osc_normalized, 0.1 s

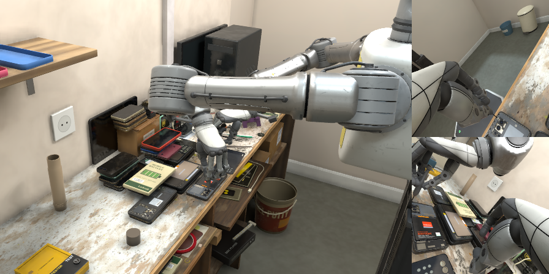R 529 -111 87, 29 30 -91, 64 64 42, 12, tips 16 31 122, 18 71 124, 7 47 80, -11 44 71. L 468 84 84, -6 7 -100, 86 -50 -9, 1, tips 17 -43 133, 26 -59 136, 7 -60 135, -11 -65 130. Camera 80 967 710, 37 -81 -46, -90 -44 5

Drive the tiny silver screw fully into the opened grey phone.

[0.000, 0.000, 0.000, 0.000, 0.000, 0.000, 0.77, 0.000, 0.000, 0.000, 0.000, 0.000, 0.000, 0.000, 0.000, 0.000, 0.000, 0.000, 0.000, 0.000, 0.000, 0.000, 0.000, 0.000, 0.000, 1.00, 0.000, 0.000, 0.000, 0.000, 0.000, 0.000, 0.000, 0.000, 0.000, 0.000, 0.000, 0.000]
